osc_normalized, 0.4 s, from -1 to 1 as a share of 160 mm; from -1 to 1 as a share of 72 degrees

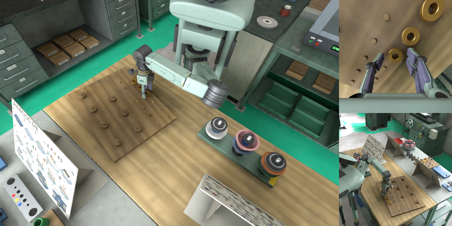R 462 -200 58, 0 0 -100, -99 -13 0, 58. Base. Camera 1059 138 835, -54 -17 -82, -37 93 5

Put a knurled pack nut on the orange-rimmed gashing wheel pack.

[0.000, -0.003, -0.080, 0.002, -0.001, -0.002, 0.57, 0.000, 0.000, 0.000]
